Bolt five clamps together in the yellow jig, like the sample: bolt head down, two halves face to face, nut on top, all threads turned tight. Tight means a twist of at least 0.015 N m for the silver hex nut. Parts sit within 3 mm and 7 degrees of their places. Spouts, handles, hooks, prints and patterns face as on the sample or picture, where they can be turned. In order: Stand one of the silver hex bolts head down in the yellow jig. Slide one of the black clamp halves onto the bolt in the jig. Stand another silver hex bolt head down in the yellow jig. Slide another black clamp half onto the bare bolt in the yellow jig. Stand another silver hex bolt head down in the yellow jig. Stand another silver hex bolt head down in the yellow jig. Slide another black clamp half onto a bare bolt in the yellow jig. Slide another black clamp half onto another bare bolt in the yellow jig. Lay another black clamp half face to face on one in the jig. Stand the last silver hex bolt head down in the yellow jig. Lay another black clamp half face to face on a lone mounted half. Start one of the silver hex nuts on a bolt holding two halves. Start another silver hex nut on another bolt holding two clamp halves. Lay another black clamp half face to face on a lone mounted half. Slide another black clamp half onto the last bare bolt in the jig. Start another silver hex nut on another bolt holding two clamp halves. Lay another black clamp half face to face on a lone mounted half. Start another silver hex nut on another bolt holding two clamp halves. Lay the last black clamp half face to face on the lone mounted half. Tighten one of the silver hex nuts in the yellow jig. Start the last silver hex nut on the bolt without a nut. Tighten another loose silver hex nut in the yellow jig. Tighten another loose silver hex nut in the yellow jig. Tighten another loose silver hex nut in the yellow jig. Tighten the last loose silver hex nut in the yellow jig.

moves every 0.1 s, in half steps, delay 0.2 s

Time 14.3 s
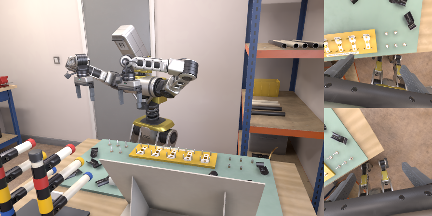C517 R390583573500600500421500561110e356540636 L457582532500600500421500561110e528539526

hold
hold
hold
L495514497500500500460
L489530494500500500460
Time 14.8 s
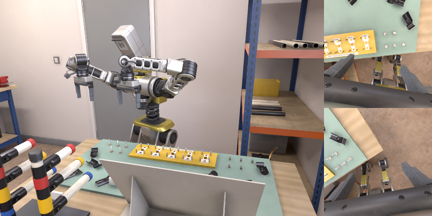C517 R389583574500600500421500562110e357540637 L456582532500600500421500561110e527539525

L479556489500500500460
L470580484500500500460
L466596484500500500465
L466600484e467526482
L468602483e466526484
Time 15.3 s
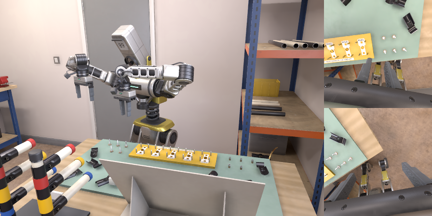C517 R389583574500600500421500562110e357540637 L451596529500600500421500561023e523542522

L470602484e464532483
L475598487e466536484
L482590490e471536486
L489568494e480528491
L495542497
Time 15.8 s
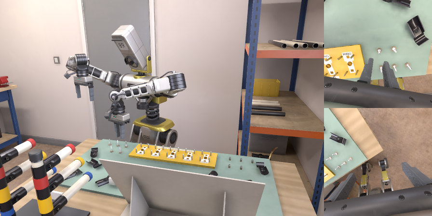C517 R389583574500600500421500562110e357540637 L443624525500600500421500561023e513551517

L498520499
hold
hold
hold
hold
L500506500
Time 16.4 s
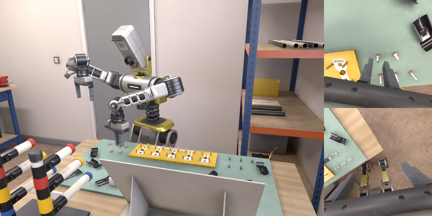C517 R389583574500600500421500562110e357540637 L442632525500600500421500561023e510555516

L500514500
L500520500
L500522500
L500520500
L500516500
L500512500
